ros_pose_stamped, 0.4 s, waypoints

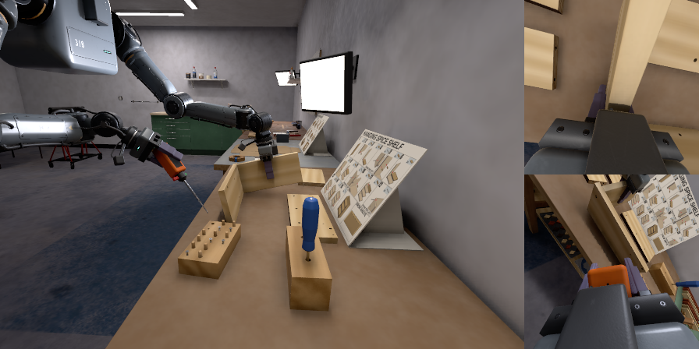R 325 -68 1033, 79 24 -57, 62 -39 68, 46. L 639 111 941, 21 -1 -98, -4 -100 0, 22. Base. Camera 596 -861 1227, 1 96 -28, 100 -1 2
right_pose: {position: {x: 0.3247, y: -0.0679, z: 1.0329}, orientation: {x: 0.711, y: 0.528, z: 0.439, w: 0.154}}
right_gripper: {position: 0.0460}
left_pose: {position: {x: 0.6387, y: 0.1114, z: 0.9414}, orientation: {x: 0.994, y: -0.022, z: 0.103, w: 0.005}}
left_gripper: {position: 0.0220}
base: {forward: 0.0000, left: 0.0000, turn_left: 0.000}

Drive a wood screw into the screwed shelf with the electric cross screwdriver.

right_pose: {position: {x: 0.3061, y: -0.0182, z: 1.0039}, orientation: {x: 0.611, y: 0.603, z: 0.457, w: 0.234}}
right_gripper: {position: 0.0361}
left_pose: {position: {x: 0.6435, y: 0.1107, z: 0.9353}, orientation: {x: 0.996, y: -0.027, z: 0.081, w: 0.001}}
left_gripper: {position: 0.0001}
base: {forward: 0.0001, left: 0.0002, turn_left: 0.000}
